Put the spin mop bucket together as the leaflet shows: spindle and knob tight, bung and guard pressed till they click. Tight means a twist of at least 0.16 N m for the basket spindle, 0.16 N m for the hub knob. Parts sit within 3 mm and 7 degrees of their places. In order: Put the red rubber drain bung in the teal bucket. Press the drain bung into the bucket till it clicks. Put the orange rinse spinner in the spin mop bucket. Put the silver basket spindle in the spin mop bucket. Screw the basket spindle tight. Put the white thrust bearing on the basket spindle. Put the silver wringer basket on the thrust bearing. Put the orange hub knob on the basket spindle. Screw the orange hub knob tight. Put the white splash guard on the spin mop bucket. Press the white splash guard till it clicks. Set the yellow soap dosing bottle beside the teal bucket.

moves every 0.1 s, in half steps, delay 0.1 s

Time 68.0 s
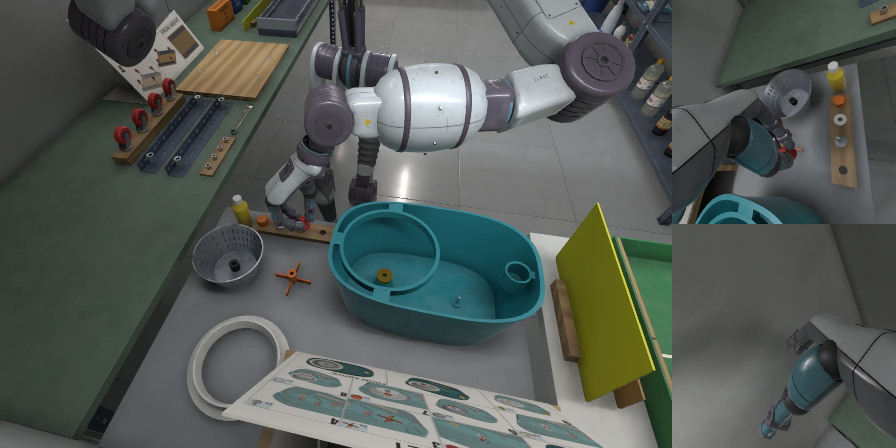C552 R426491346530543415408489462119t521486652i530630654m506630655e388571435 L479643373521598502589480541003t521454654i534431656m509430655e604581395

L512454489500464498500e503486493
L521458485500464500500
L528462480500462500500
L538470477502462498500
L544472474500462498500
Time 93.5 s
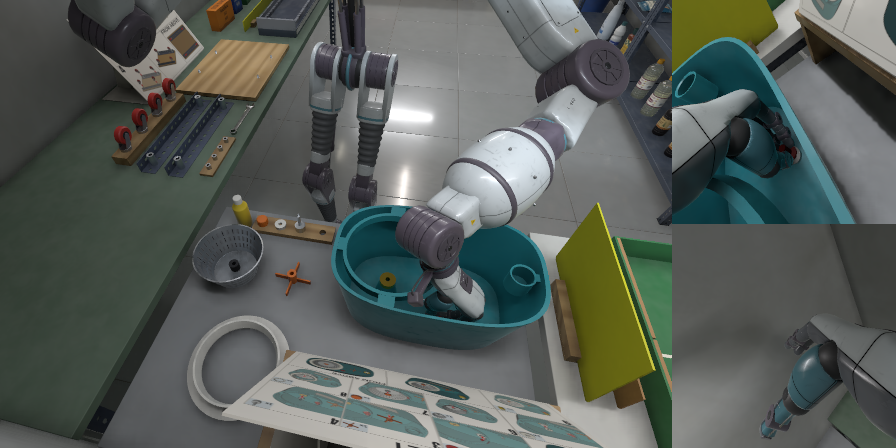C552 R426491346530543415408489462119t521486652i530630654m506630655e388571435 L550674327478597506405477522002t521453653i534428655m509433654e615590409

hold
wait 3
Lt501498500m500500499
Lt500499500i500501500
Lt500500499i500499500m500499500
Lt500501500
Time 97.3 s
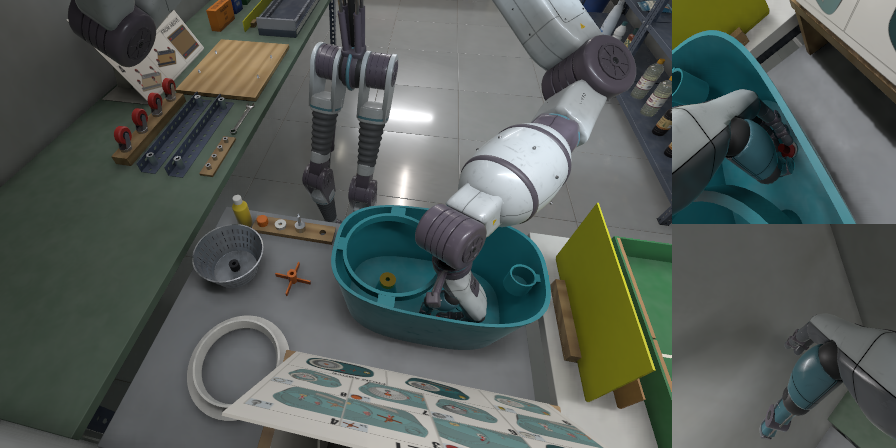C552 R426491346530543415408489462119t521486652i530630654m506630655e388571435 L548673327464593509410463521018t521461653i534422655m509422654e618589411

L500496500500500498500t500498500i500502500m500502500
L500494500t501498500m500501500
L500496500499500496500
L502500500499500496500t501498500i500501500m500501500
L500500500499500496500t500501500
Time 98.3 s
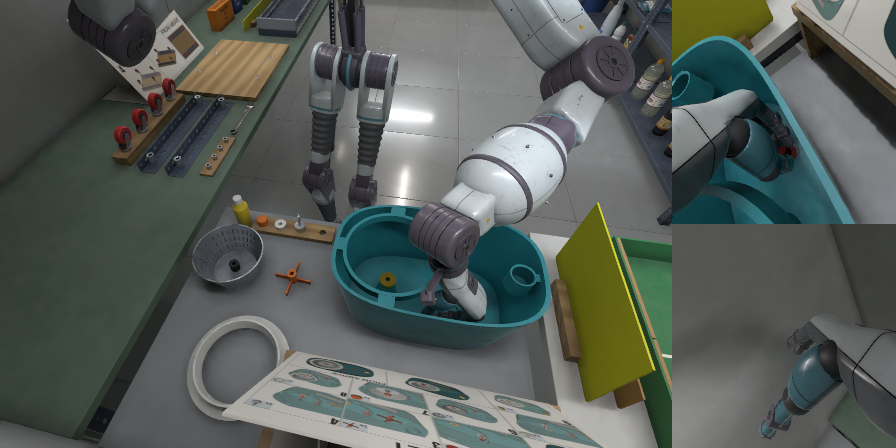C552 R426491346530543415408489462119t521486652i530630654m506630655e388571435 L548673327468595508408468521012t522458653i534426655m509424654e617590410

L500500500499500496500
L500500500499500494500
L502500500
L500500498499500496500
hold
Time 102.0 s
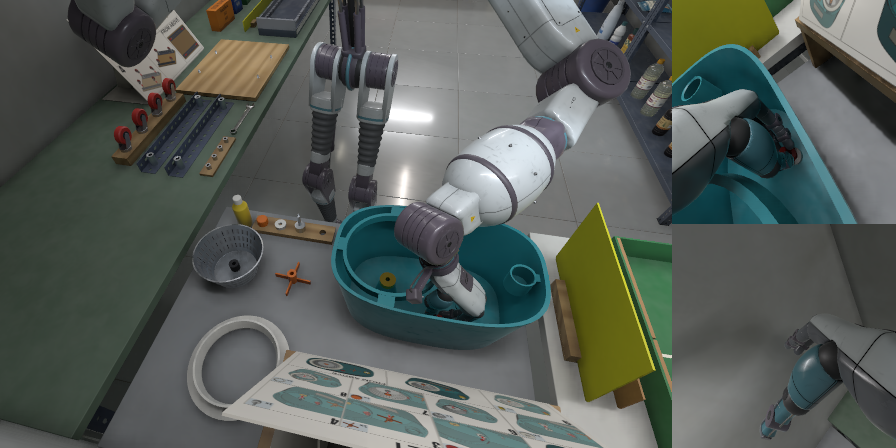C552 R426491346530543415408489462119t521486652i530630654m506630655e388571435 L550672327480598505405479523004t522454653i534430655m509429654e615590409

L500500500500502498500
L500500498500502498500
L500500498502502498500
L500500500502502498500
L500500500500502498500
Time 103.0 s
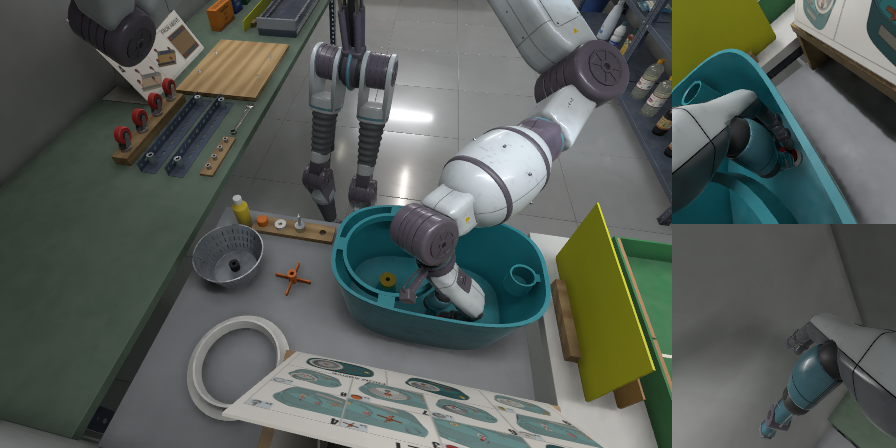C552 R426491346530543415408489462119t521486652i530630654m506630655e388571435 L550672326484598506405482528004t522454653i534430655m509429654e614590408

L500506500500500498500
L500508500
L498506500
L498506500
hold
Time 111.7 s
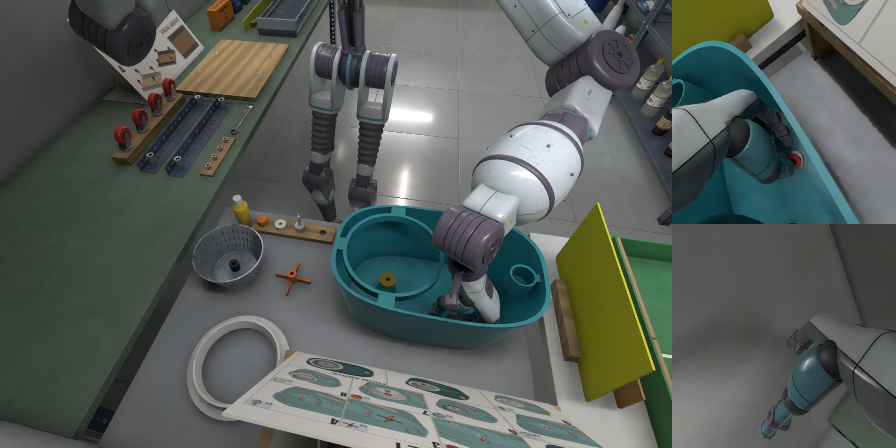C552 R426491346530543415408489462119t521486652i530630654m506630655e388571435 L553673326462592509410461521020t519465654i534424655m509424654e621589413

Lt507483496
hold
L500508502t502492498i500497500m500497501
L504480501500500498500t502497498i500494500m500494500
L510448498500500500500t501503499i500491500m500491500
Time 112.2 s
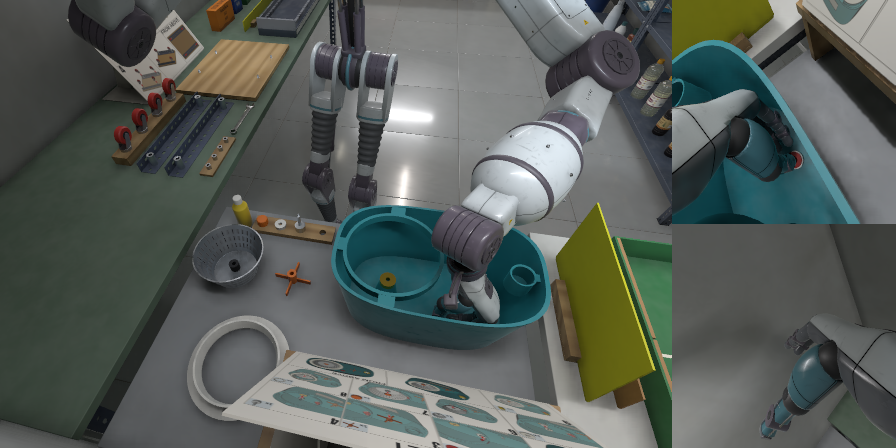C552 R426491346530543415408489462119t521486652i530630654m506630655e388571435 L554672326463592509410462521014t525456652i534422655m509421655e622588413

L515420495498504500500t498509500
L518410498498508498500t497512502
L516404501498514498500t497509501
L512398497497520497500t498506501e532444495
L505394497495524495500
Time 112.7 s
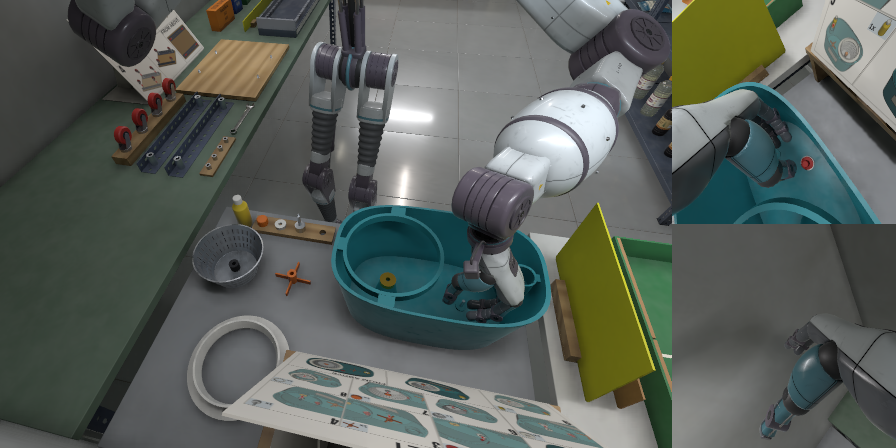C552 R426490346530543415408489462119t521486652i530630654m506630655e388570435 L558648325465593509412464531033t522468653i534415655m509415654e630577413

L488398501493526495500
L458418515493530495500
L428440526493534495500
L407468532493532495500
L395490537493530495500e462524474
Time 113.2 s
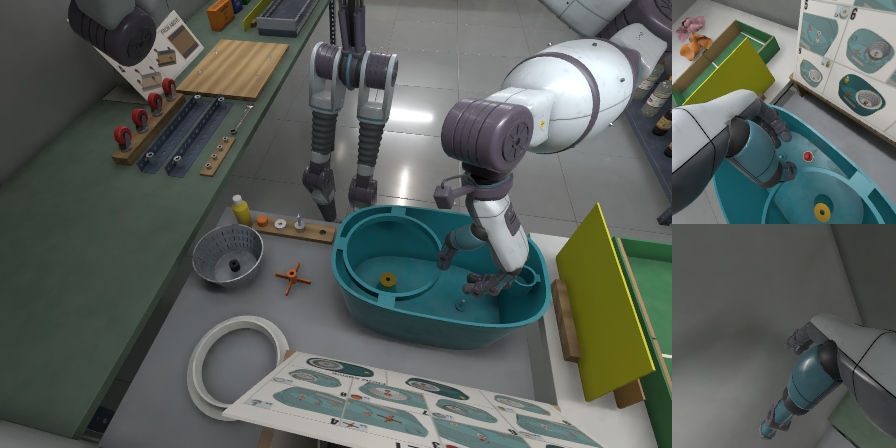C552 R427491346530543415408489462119t521486652i530630654m506630655e388570435 L548629329471595511421470554034t522469653i534415655m509415654e632571411

L394500537495528495500e455528473
L395500537493528497500e451532474
L395500537493528497500e447532473
L396504541493528495500e443534471
L394498537493528495500e439530472
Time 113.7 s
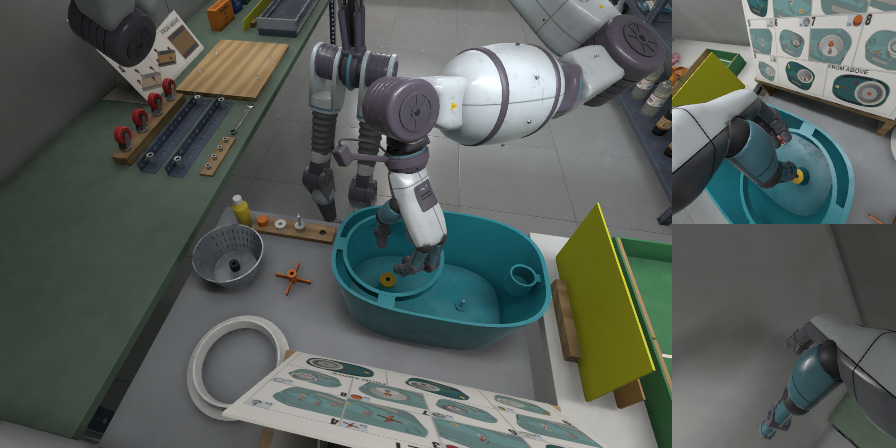C552 R426491346530543415408489462119t521486652i530630654m506630655e388571435 L520628339478597511437477574034t522469653i534415655m509415654e619579404

L396500539493528495500e435528473
L396504539493528495500e435528475
L398512539493530495500e436528477
L403516535491532496500e438524481
L411524534491534496500e446520485
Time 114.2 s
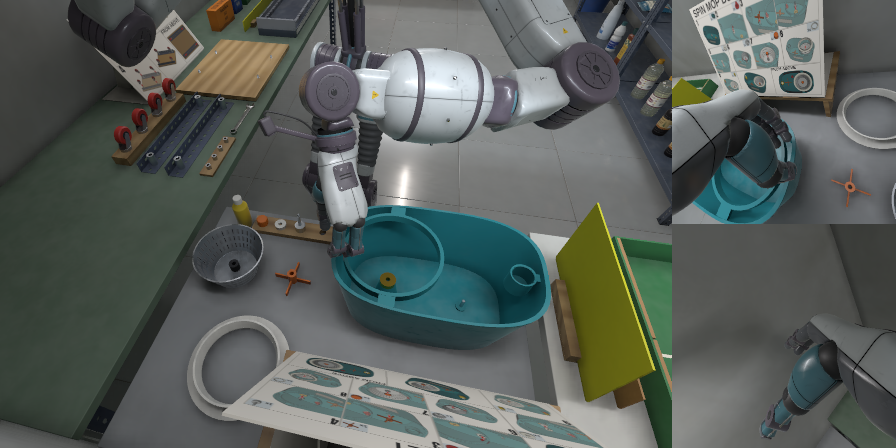C552 R426491346530543415408489462119t521486652i530630654m506630655e388571435 L493629349486599509458486590034t522469653i534415655m509415654e602586397

L423536531491534496500e457520491
L436542524491534496500e468516495
L449548519491532496500
L458554515491532496500
L468560513491532496500
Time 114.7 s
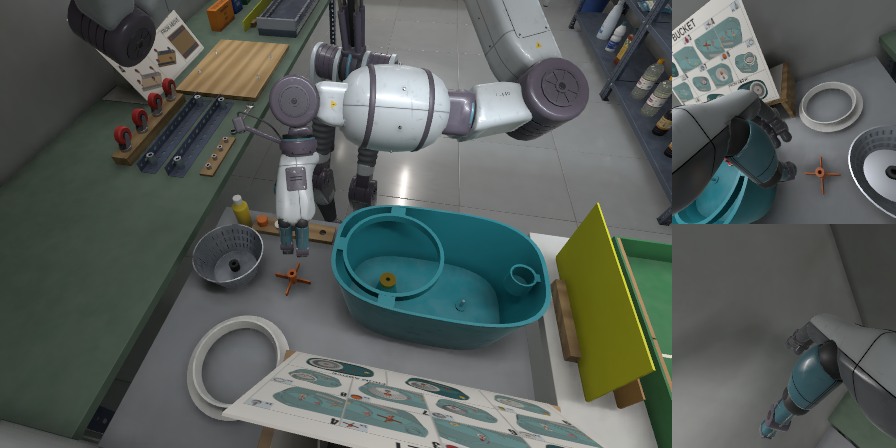C552 R426491346530543415408489462119t521486652i530630654m506630655e388571435 L475639355493600503487496599034t522469653i534415655m509415654e590591394

L478564511491532496500
L485568507491530496500e510506510
L493568504493528497500
L498558500494524499500
L502546502496518499500
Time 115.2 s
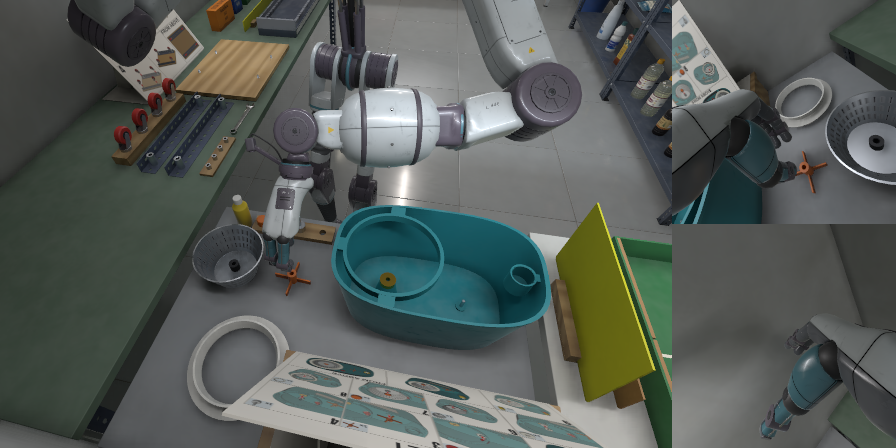C552 R426491346530543415408489462119t521486652i530630654m506630655e388571435 L470657357498600497517504598034t522469653i534415655m509415654e590594397

L504526501
hold
hold
L500500500500500500500
L500508500
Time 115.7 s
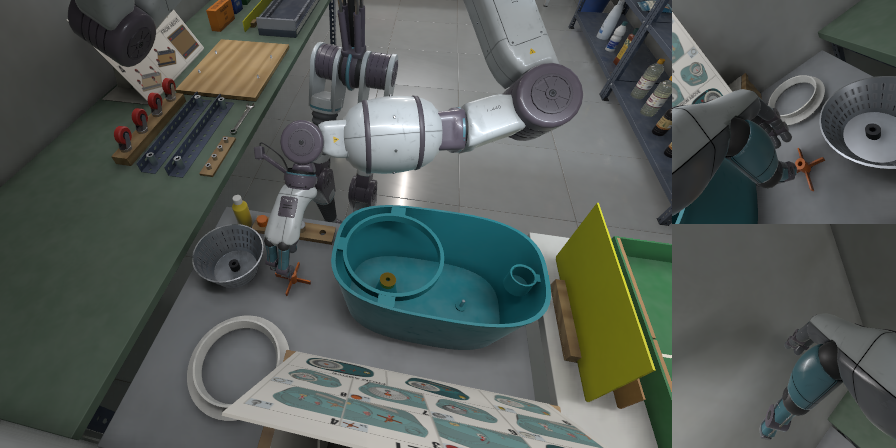C552 R426491346530543415408489462119t521486652i530630654m506630655e388571435 L470660358499600496521505598034t522469653i534415655m509415654e592595398

L500528500
L500550500e495512507
L500558500
L500556500
L500550502500502500500
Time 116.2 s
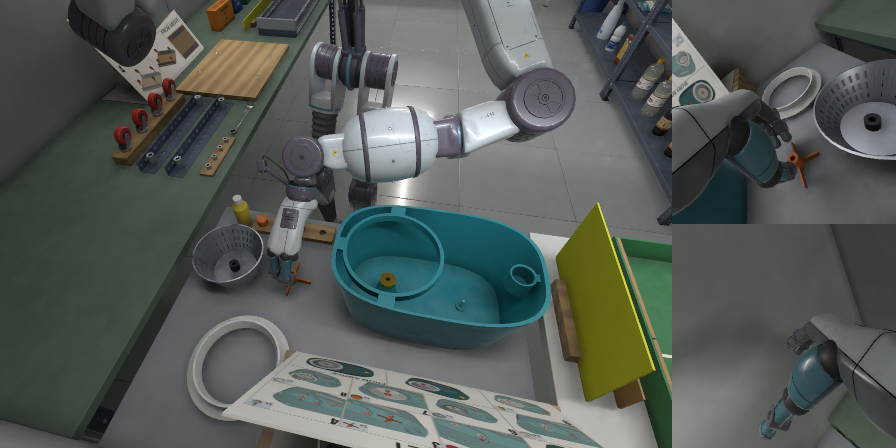C552 R426491346530543415408489462119t521486652i530630654m506630655e388571435 L470670357499600496521504598034t522469653i534415655m509415654e590597399

L500536500
L500518500
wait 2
Lt500499500i500501500
Lt500495500i500505500m500504500
Lm500505500
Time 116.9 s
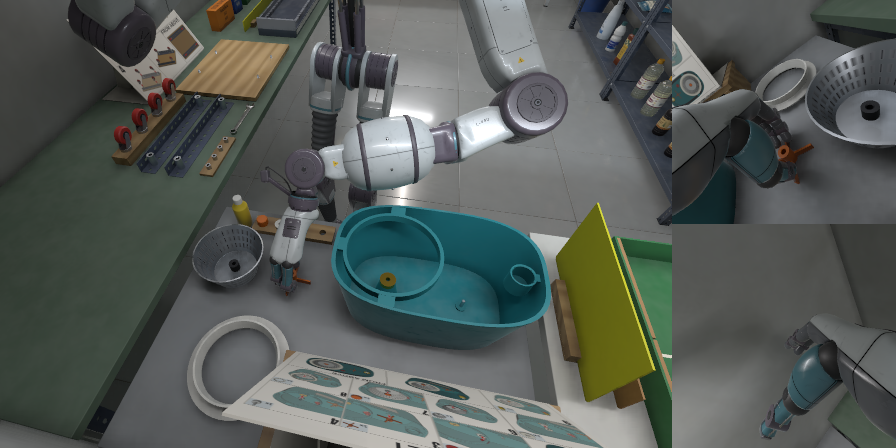C552 R426491346530543415408489462119t521486652i530630654m506630655e388571435 L470677358499600496522504598034t522469653i534415655m509415654e589600401

Lt499495500i500505500m500505500
Lt499496500i500506500m500505500
Lt500496500m500505500
Lt500496500i500506500m500505500
Lt500496500i500506500m500505500
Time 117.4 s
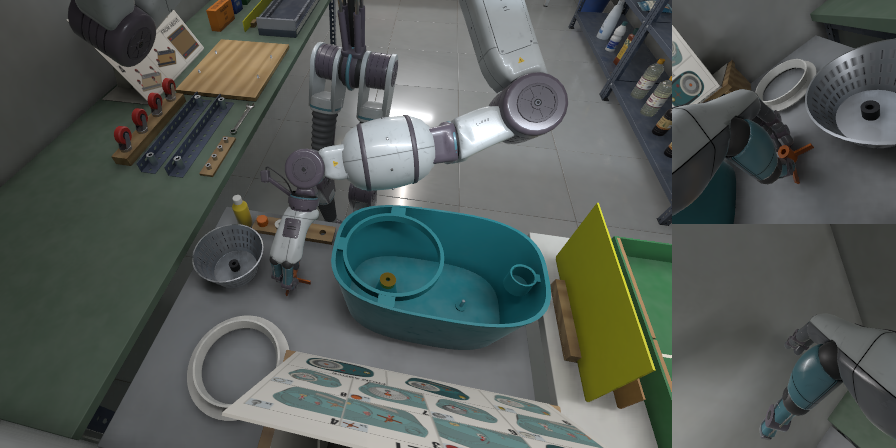C552 R426491346530543415408489462119t521486652i530630654m506630655e388571435 L470677358499600496522504598018t521462653i534424655m509423654e589600401

Lt500496500i500506500m500505500
Lt500501500i500501500m500502500
Lt500495499i499502499m500501499
Lt501490497i499504498m499503498
Lt501486496i499506498m499504498
Li499506498m499505498
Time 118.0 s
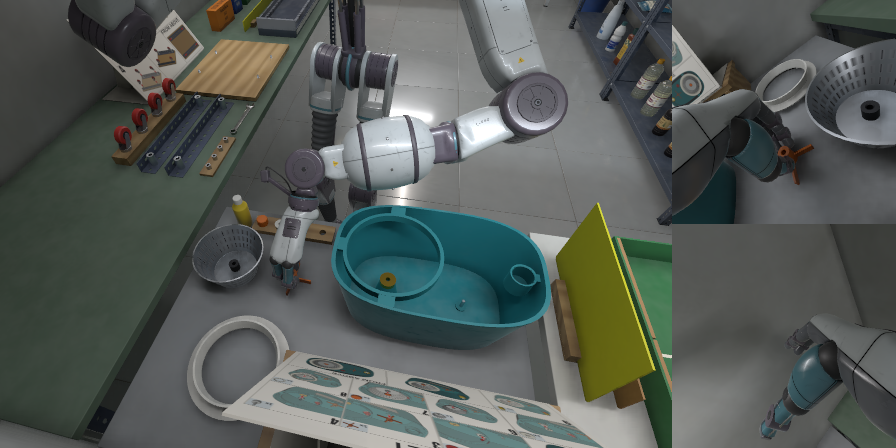C552 R426491346530543415408489462119t521486652i530630654m506630655e388571435 L470677358499600496522504598012t521459653i534427655m509426654e589600401

Li499507498m500506498
hold
hold
L500486500
L500468500e504486489
L500448500500498500500e505480485
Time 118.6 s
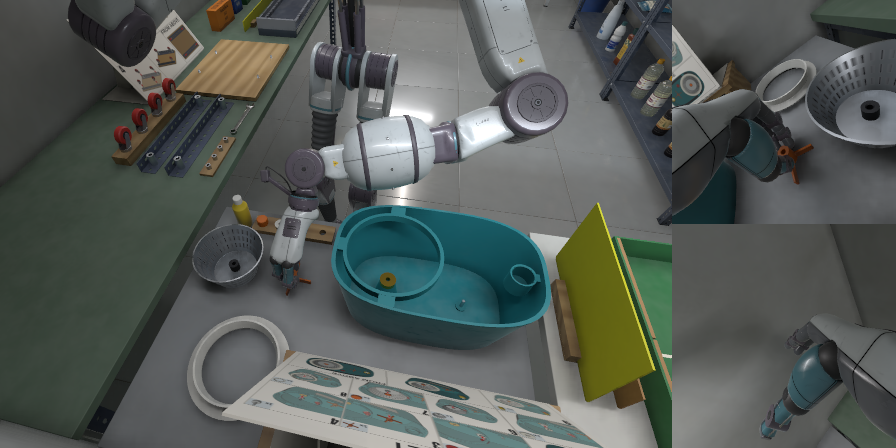C552 R426491346530543415408489462119t521486652i530630654m506630655e388571435 L470675358499600496522505598011t521459653i534428655m509426654e590599400

L500436500e507478484
L500416500e508472480
L500400500e507466478
L500392498e505464476
L502392500502498500500e505462476
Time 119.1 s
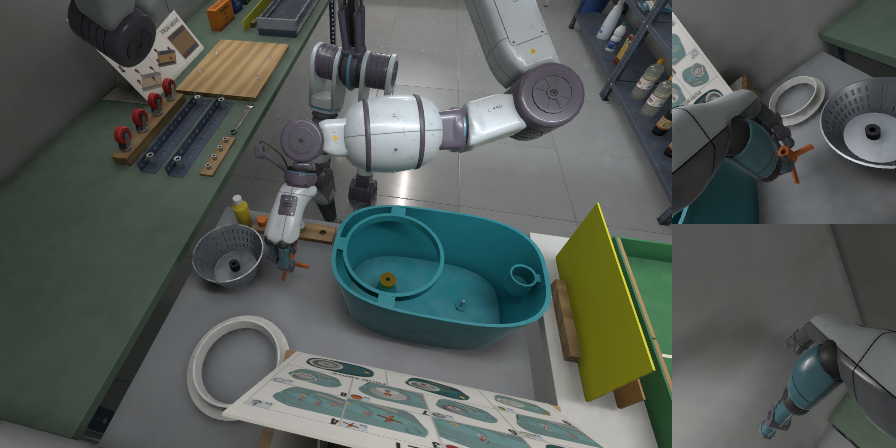C552 R426491346530543415408489462119t521486652i530630654m506630655e388571435 L470654358498600495521505598011t521459653i534428655m509426654e592591395

L518398496e514458479
L535404490502498498500e530454485
L560422485500496498500e553454497
L582444480500494500500e572452511
L599470476502494500500e587454524
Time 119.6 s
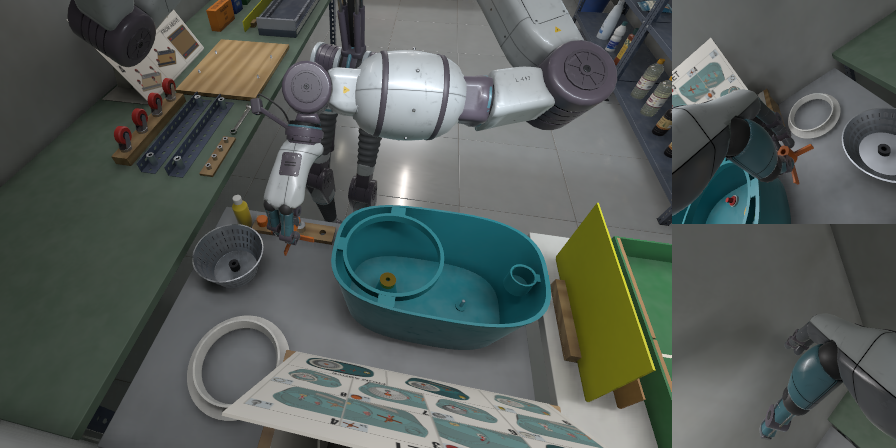C552 R426491346530543415408489462119t521486652i530630654m506630655e388570435 L477631356499600495519505598011t521459653i534428655m509426654e599582393

L605486475502494500500e591454533
L605498475502494500500e590454538
L603500476e587450543
L603498476500496500500e583448545
L605498475500494500500e578446547
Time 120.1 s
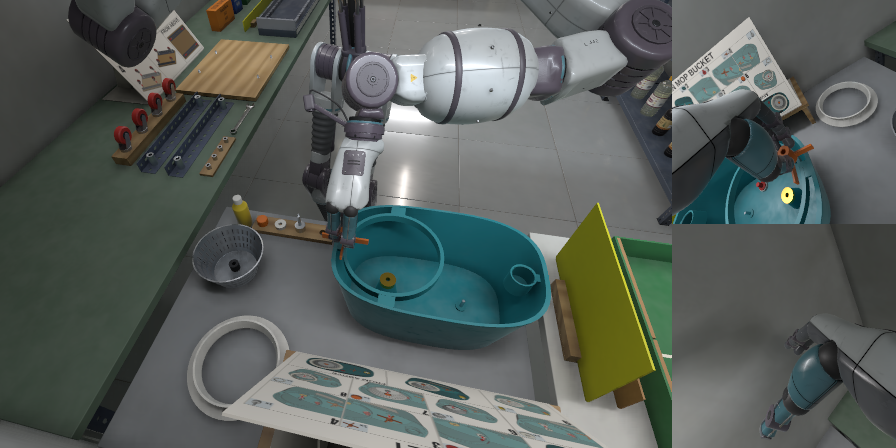C552 R426491346530543415408489462119t521486652i530630654m506630655e388571435 L507627349499600496514504599011t521459653i534428655m509426654e627567404

L605502475502494500500e572444548
L605500475500494500500e568440549
L605500475500494500500
L606502477500494500500t502488497i498507498
L603498474500494500500
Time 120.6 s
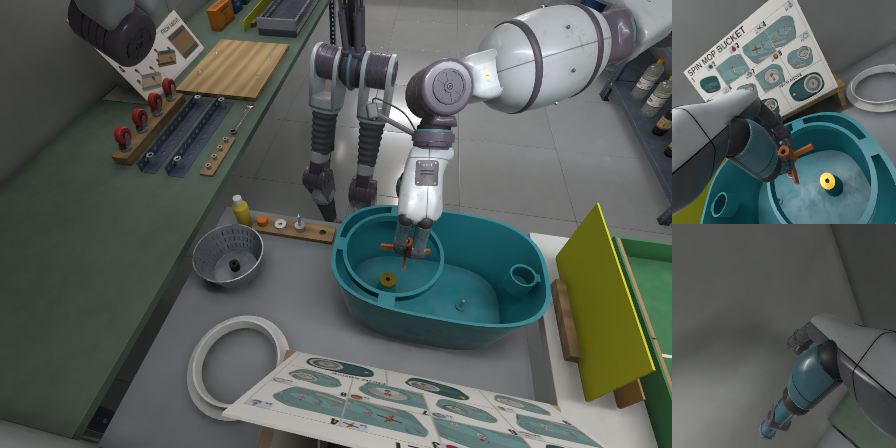C552 R426491346530543415408489462119t521486652i530630654m506630655e388571435 L535627342500600496508504600011t521459653i534428655m509426654e644551417

L603502476500494500500
L600518478500494500500
L589534485
L566558492500498500500
L543576499500498500500
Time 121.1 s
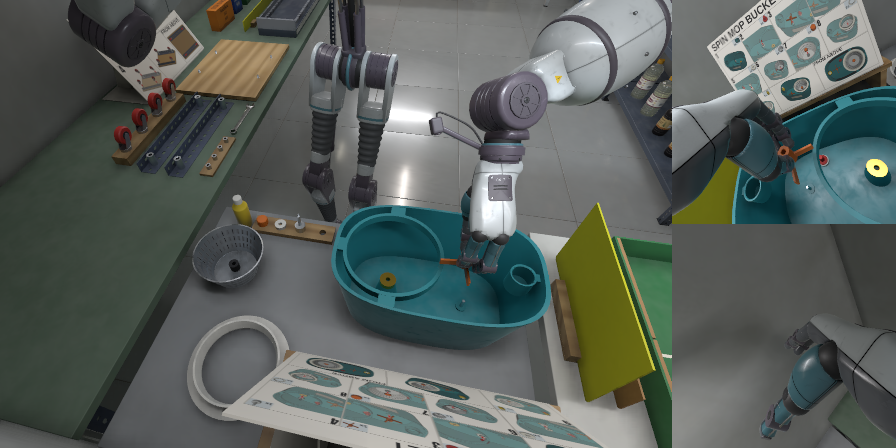C552 R426491346530543415408489462119t521486652i530630654m506630655e388571435 L560632337500600496504504600011t521459653i534428655m509427654e653541427

L523588503
L513588505
L508588509
L510584508e488532490
L508572507
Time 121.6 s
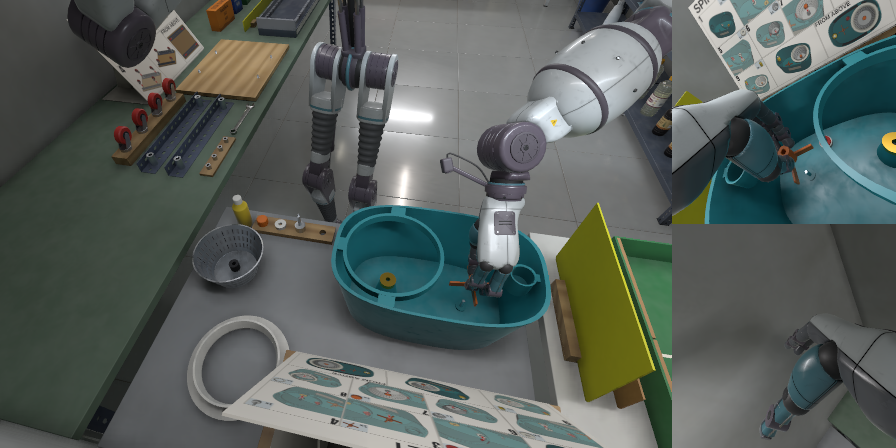C552 R426491346530543415408489462119t521486652i530630654m506630655e388571435 L565655338500600496504504600011t521459653i534428655m509427654e651549425

L505554505
L503532503
hold
hold
hold
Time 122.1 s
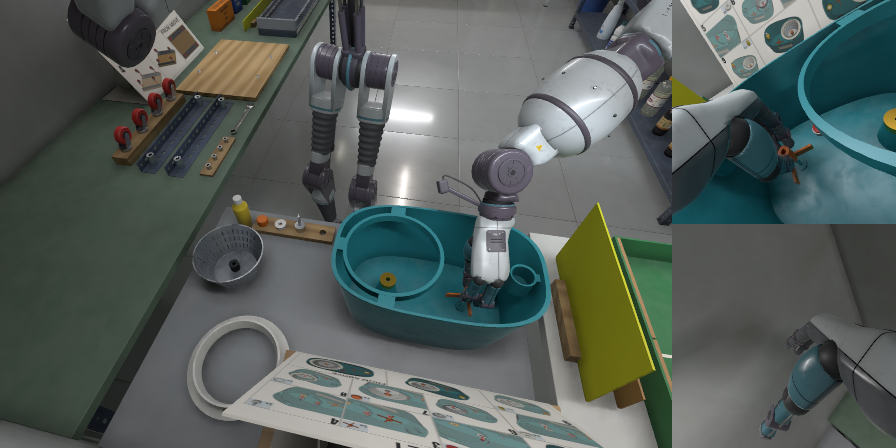C552 R426491346530543415408489462119t521486652i530630654m506630655e388571435 L567665339500600496503504600011t521459653i534428655m509427654e649552425

hold
L500504500
L498510498498500502500
L498512498
L500512500
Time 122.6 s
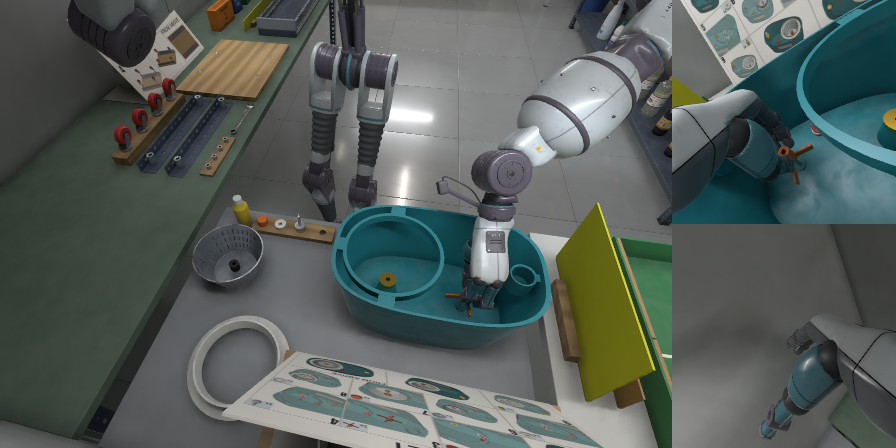C552 R426491346530543415408489462119t521486652i530630654m506630655e388571435 L566666339499600495503505600011t521459653i534428655m509427654e649553425

L500512500
L500512500
L500510500
L500512500
L500512500
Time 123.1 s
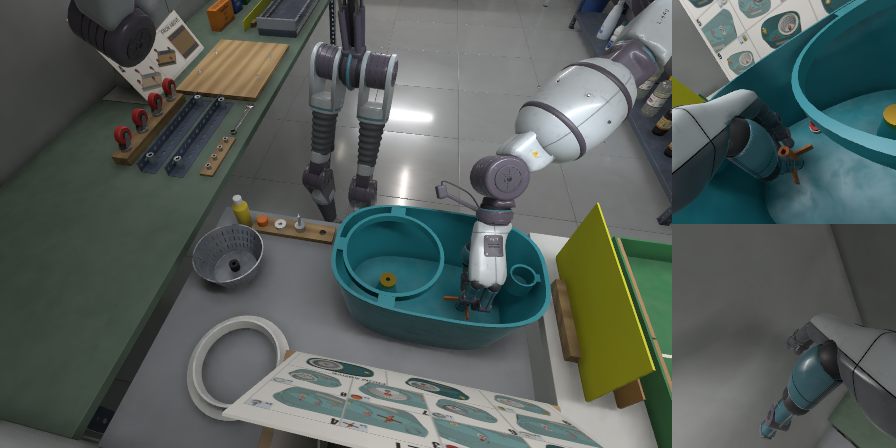C552 R426491346530543415408489462119t521486652i530630654m506630655e388571435 L566669339499600495503505600011t521459653i534428655m509427654e648555424

L500512500
L500510500
L500510500
L500510500
L500512500
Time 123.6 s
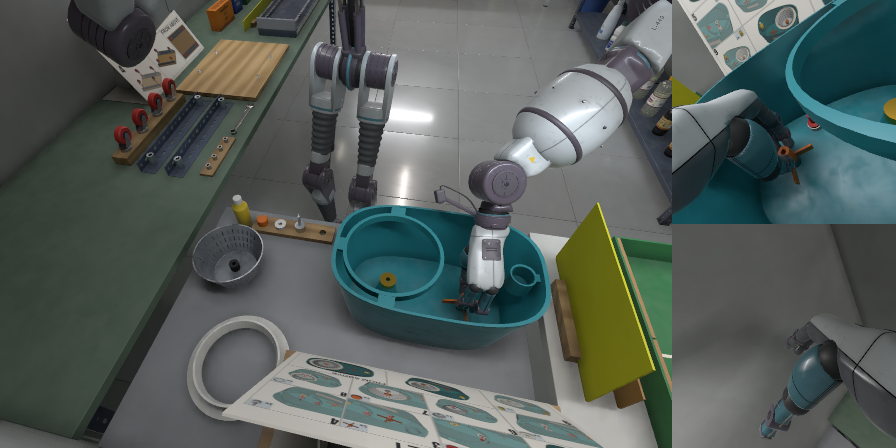C552 R426491346530543415408489462119t521486652i530630654m506630655e388571435 L566672339499600495503505600011t521459653i534428655m509427654e648557424

L500512500
L500512500
L500512500
L500510500
L500500500
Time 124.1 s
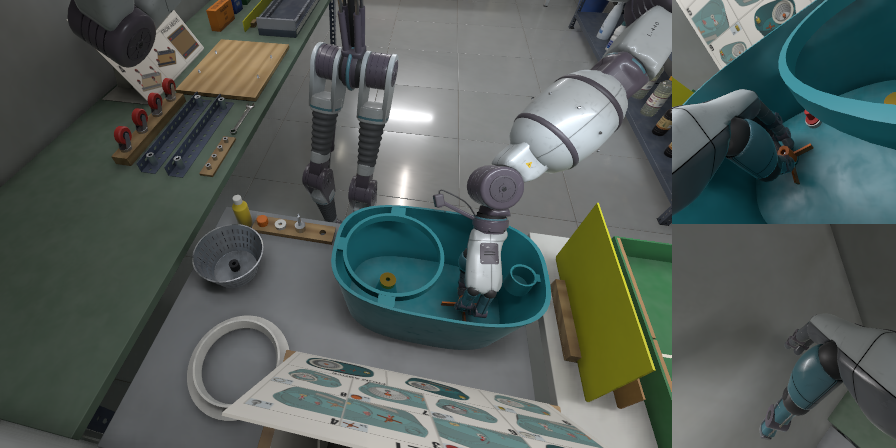C552 R426491346530543415408489462119t521486652i530630654m506630655e388571435 L566675339499600495503505600011t521459653i534428655m509427654e647559424

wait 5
Lt502489497m500505498
Lt501495499i499503499m500502499
Lt499500500i500499500m499500500
Lt500501500m500499500
Li500499500m500499500
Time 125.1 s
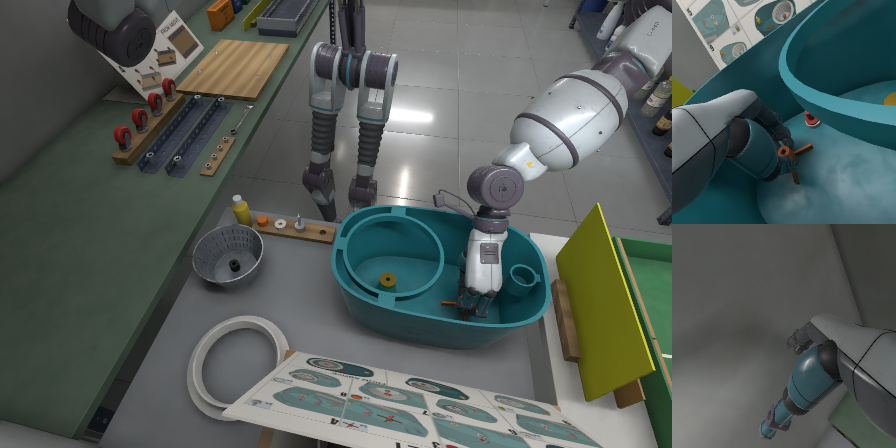C552 R426491346530543415408489462119t521486652i530630654m506630655e388571435 L566675339499600495503505600014t521460654i534427655m509426655e647559424

Lt500501500
Lt500501500i500499500m500498500
Lt500505500i500494500m500494500
Lt500509500i500489499m500492500
Li500492500m500494500
Lt500503500i500497500
hold
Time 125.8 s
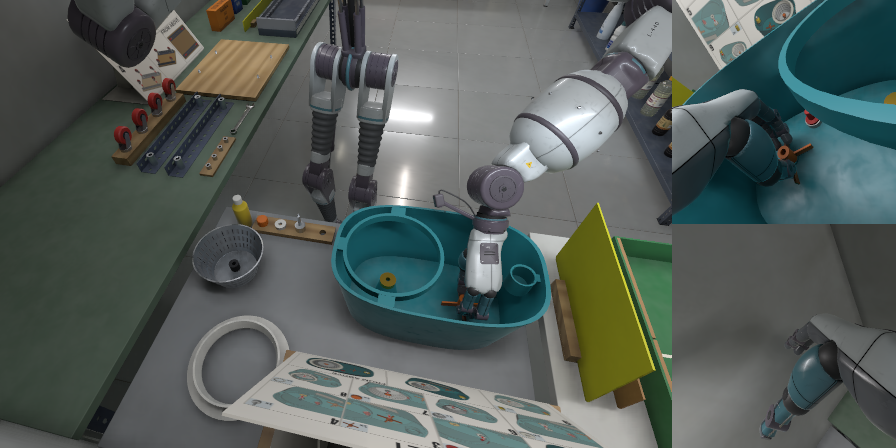C552 R426491346530543415408489462119t521486652i530630654m506630655e388571435 L566675339499600495503505600032t521469653i534417655m509418655e647559424

hold
Lt500499500
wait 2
L500474500t500501500i500498500m500498500
L498444500t500504500i500495500m500495500
L495416497m500496500
L493406495500502500500t500502500
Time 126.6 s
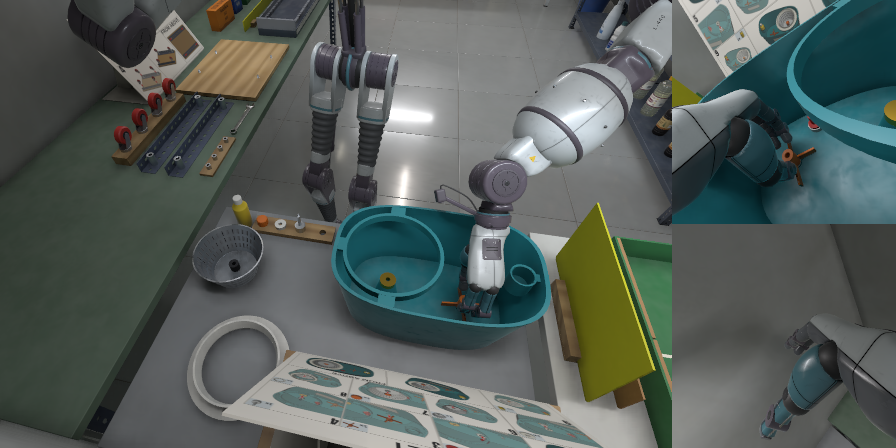C552 R426491345530543415408489462119t521486652i530630654m506630655e388571435 L566667339499600495503505600036t521470654i534415655m509414655e649553425

L488394492
L485392495
L470396502502502500500
L452406516502504500500
L433428533502504500500
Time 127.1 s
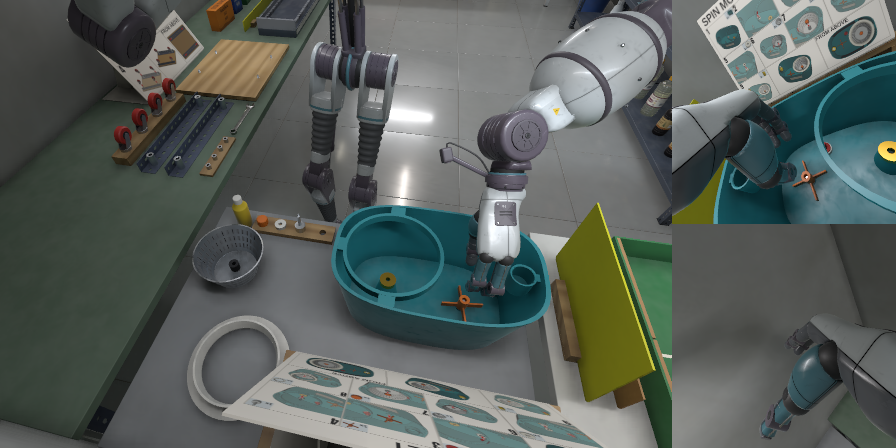C552 R426491346530543415408489462119t521486652i530630654m506630655e388571435 L561640338499600495505505600038t521471653i534413655m509413655e653543427

L418452546
L408476555502504500500e475532469
L406492557502504500500
L406500559502504500500
L405502562
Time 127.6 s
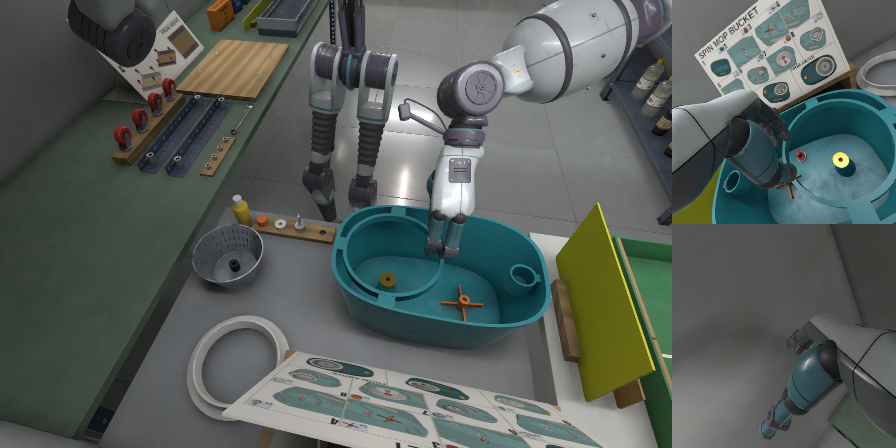C552 R426491346530543415408489462119t521486652i530630654m506630655e388571435 L541630350499600495508505600038t521471653i534413655m509413655e648548421

L405500562502504500500
L405500562
L406500559500504500500e436568459
L404502560e427568456
L405502562502504500500e419570456
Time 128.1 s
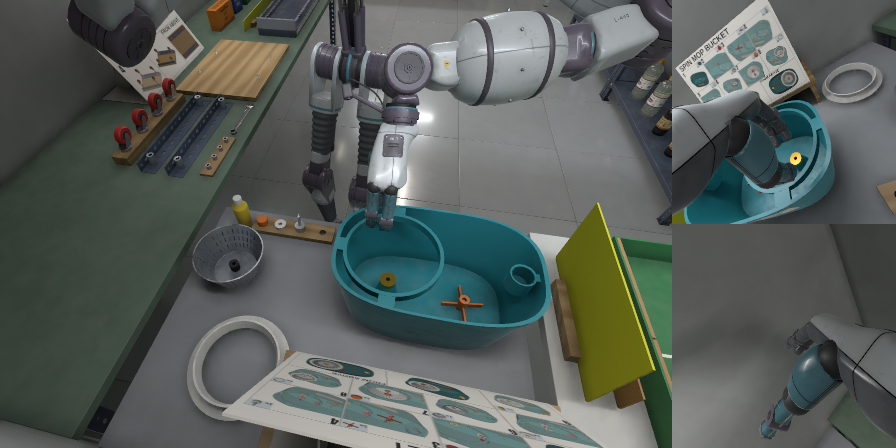C552 R426491346530543415408489462119t521486652i530630654m506630655e388571435 L514630368498600496511504599038t521471653i534413655m509413655e630570409

L405502563e411572460
L407502561502504498500e406572465
L406504559500504498500e401568468
L410520558502504500500e403566476
L416534555502504500500e409564487
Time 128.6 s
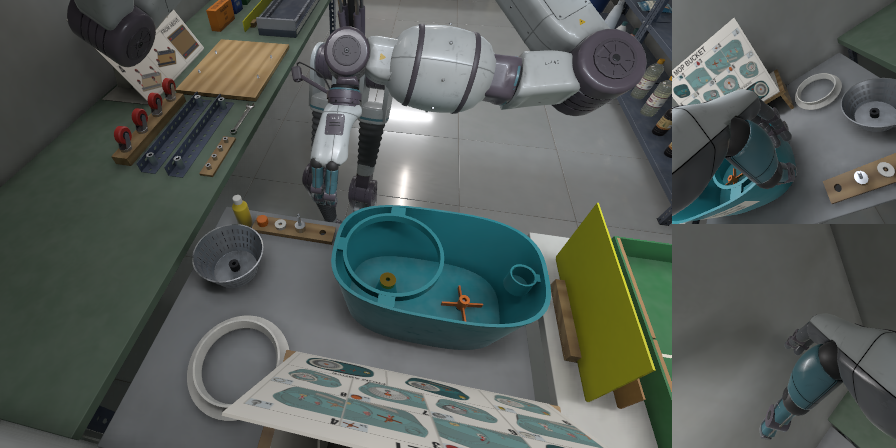C552 R426490346530543415408489462119t521486652i530630654m506630655e388570435 L491631383499600497514503599038t521471653i534413655m509413655e611585401

L430552546502506500500e426556500
L442570535502506500500e447548509
L462586525502506500500e469542517
L477586515500506500500e488532519
L491578506500506500500e500522518
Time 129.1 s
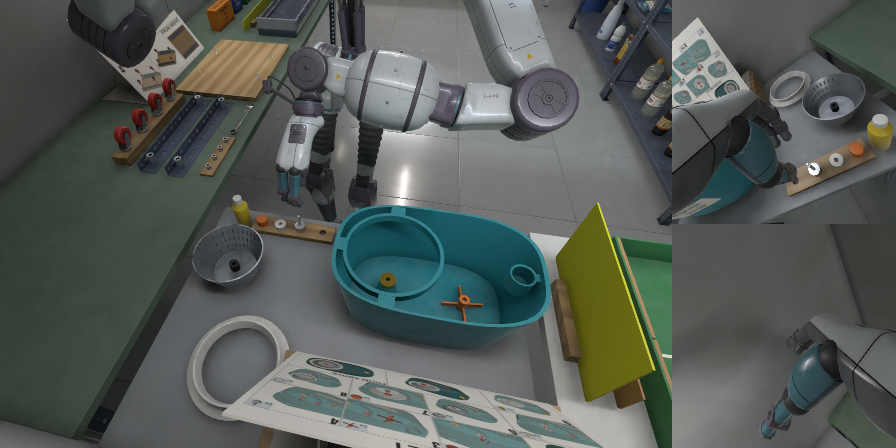C552 R426491346530543415408489462119t521486652i530630654m506630655e388571435 L473649394500600499519501598038t521471653i534413655m509413655e592601403

L498560500e507512515
L502534500
L502512500
hold
hold
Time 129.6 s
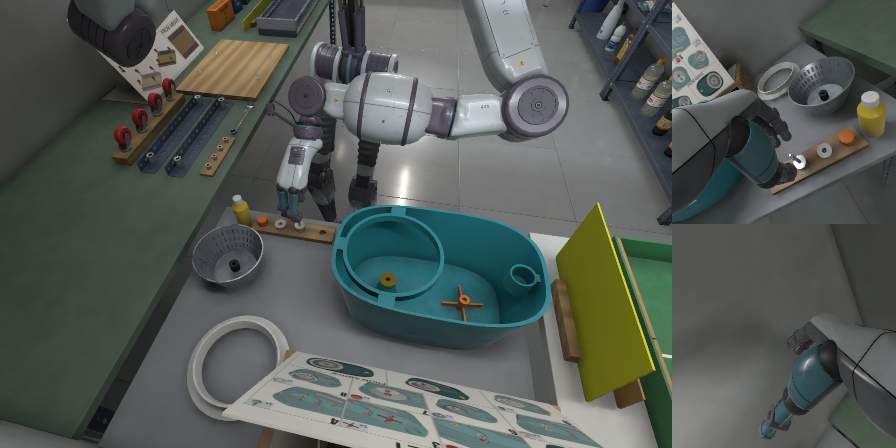C552 R426491346530543415408489462119t521486652i530630654m506630655e388571435 L473660395500600499521501598038t521471653i534413655m509413655e593603405

L500524498
L499550496
L502564498502500500500
L500560498e500512510
L500550498e498508509
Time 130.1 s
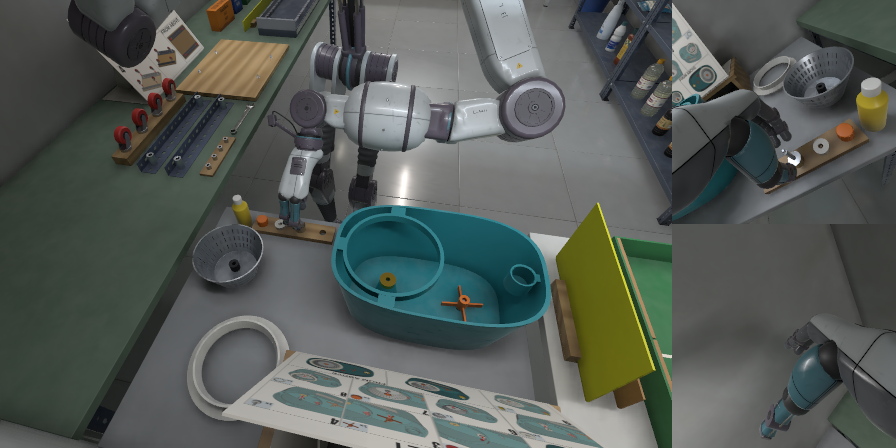C552 R426491346530543415408489462119t521486652i530630654m506630655e388571435 L473670394500600500521500598038t521471654i534413655m509413655e593606407

L500542500e500508508
L500524500
hold
hold
hold
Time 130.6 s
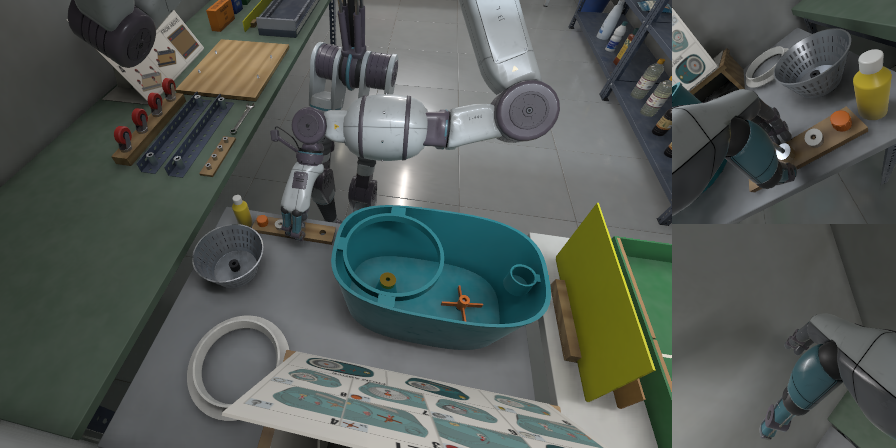C552 R426491346530543415408489462119t521486652i530630654m506630655e388571435 L472677394500600500521500598038t521471653i534413655m509413655e593607409

hold
Lt500495500i500505500m500504500
Lt500493500i500507500m500505500
Li500507500m500505500
Lt500495500i500507500m500505500
Lt500495500i500507500m500505500
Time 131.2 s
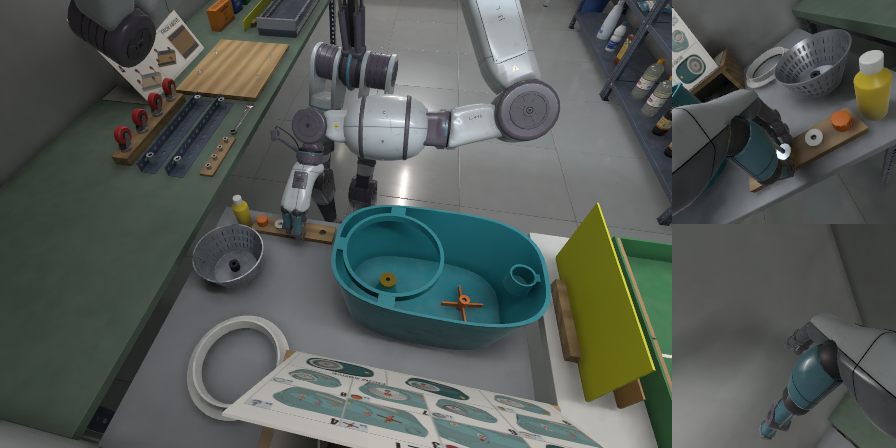C552 R426491346530543415408489462119t521486652i530630654m506630655e388571435 L473677394500600500521500598024t521464654i534420655m509419655e593607409

Lt500495500i500504500m500505500
Lt500500499i499501499m500506500
Lt501495498i499505498m500502499
Lt501488497i499508498m500504498
Lt501486496i499509498m500504497
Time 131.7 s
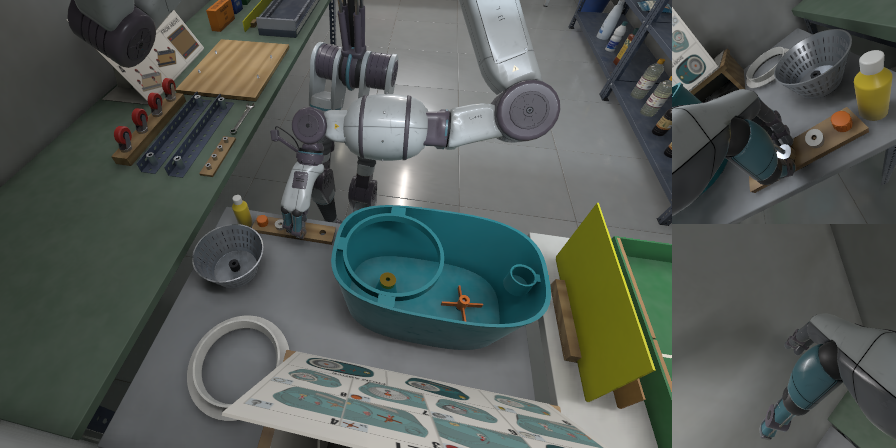C552 R426491346530543415408489462119t521486652i530630654m506630655e388571435 L473677394500600500521500598021t521464653i534423655m509422655e593607409

hold
Lt501487497
Lt502488497
hold
hold
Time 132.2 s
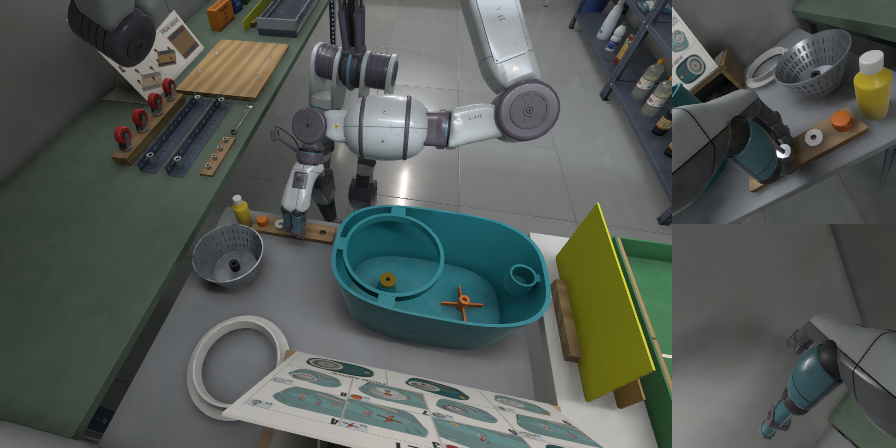C552 R426491346530543415408489462119t521486652i530630654m506630655e388571435 L473677394500600500521500598019t521462653i534424655m509422654e593607409

L500484500t502486497m499505498
L500466500
L500444500500496500500t502485496i498509497m499506498
L500430500500490500500e493488485
L503410497500486500500t502484496i498510497e489484478
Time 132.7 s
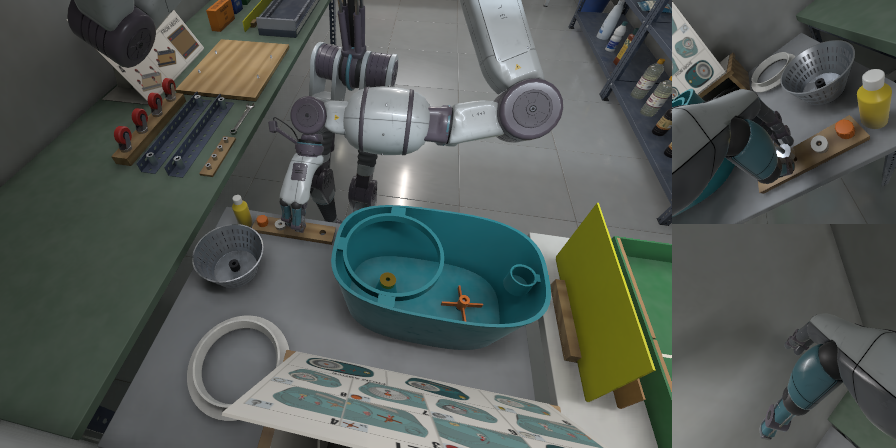C552 R426491346530543415408489462119t521486652i530630654m506630655e388571435 L473668394500600500519500598019t521462653i534424655m508422654e593606408

L507396492500484500500t502483495m500507497e489482476
L517394484502484498500e493478477
L529396473502482498500e501472477
L544408460500480498500e518464480
L559424450500480498500e535460484
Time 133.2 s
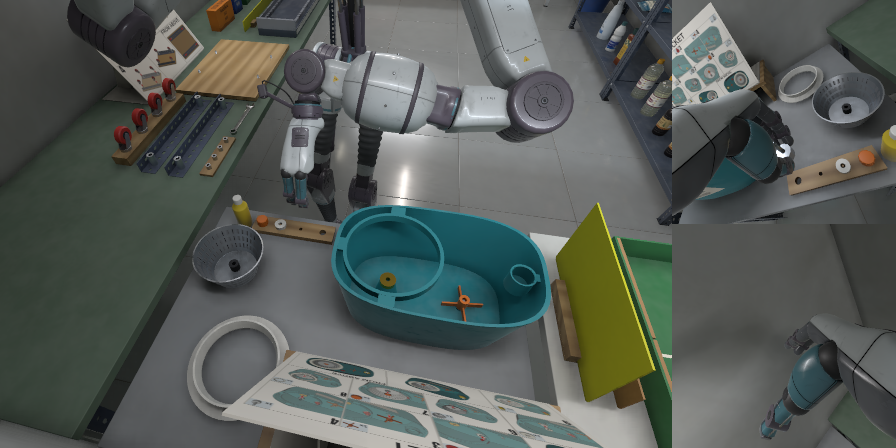C552 R426491346530543415408489462119t521486652i530630654m506630655e388571435 L477642390499600500504500600018t521462653i534423655m508422654e592600402

L570442438500482498500e551456491
L577460432502482500500e563454499
L581476429502484500500e569452508
L584486426500486498500e572450513
L584496426500486498500e569452518
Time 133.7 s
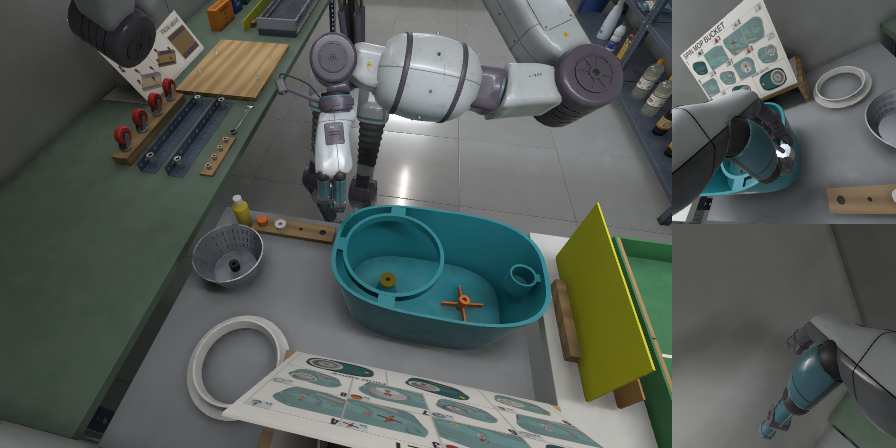C552 R426491345530543415408489462119t521486652i530630654m506630655e388571435 L497630373500600501488499599018t521462653i534423655m508422654e607589401

L583504429500486500500e566456521
L579514430498484500500e558464522
L576530434498482500500e546474523
L565550443500478500500e529492520
L552566456500476500500e512508516
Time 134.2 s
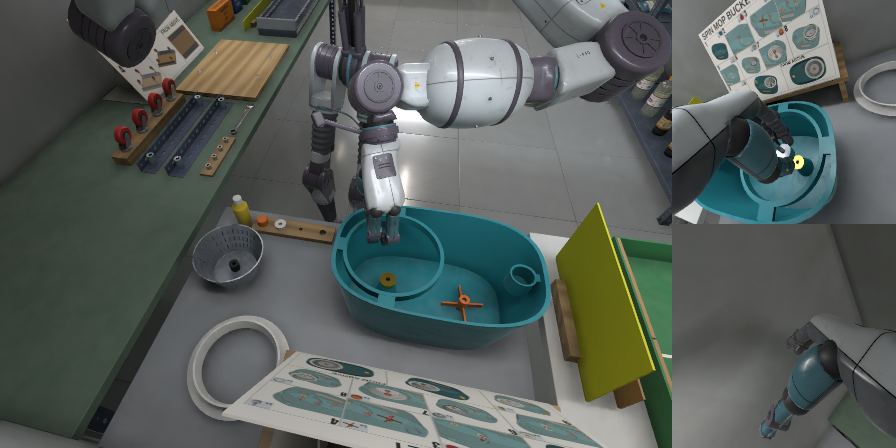C552 R426491346530543415408489462119t521486652i530630654m506630655e388571435 L518635354500600500473500596018t521462653i534423655m508422654e622578406

L535582472498476498500e495526513
L519586482498478498500e484536512
L507578492498482498500e479538509
L502560500498488500500
L498534502498494500500
